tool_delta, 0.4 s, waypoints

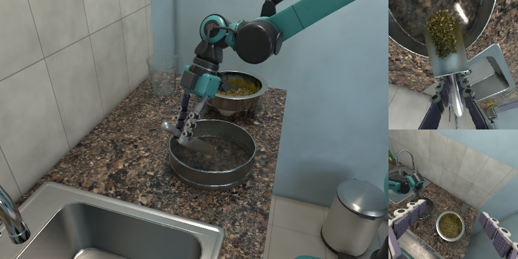R 314 22 932, -86 51 -2, -8 -9 99, 116. L -27 437 612, -33 89 -32, 68 -1 -73, 16. Camera 599, 1 57 82, 100 -1 0

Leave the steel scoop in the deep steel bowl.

R500500500500500500500 L533500461500458500484
